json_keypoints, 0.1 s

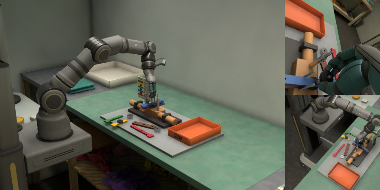R 512 -79 127, 0 0 -100, -59 -81 0, 18, tips 12 24 104, 20 54 106, 6 54 106. Base. Camera -522 -1301 711, 59 73 -34, 78 -63 -1
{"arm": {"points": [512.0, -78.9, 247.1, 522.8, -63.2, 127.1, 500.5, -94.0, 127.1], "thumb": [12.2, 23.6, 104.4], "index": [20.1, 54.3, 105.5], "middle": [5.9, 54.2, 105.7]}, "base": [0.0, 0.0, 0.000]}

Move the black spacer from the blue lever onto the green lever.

{"arm": {"points": [511.9, -78.3, 271.8, 518.4, -68.8, 151.8, 504.8, -87.5, 151.8], "thumb": [14.4, 37.1, 100.7], "index": [18.9, 46.8, 103.5], "middle": [5.4, 45.8, 102.6]}, "base": [-0.1, -0.1, 0.000]}
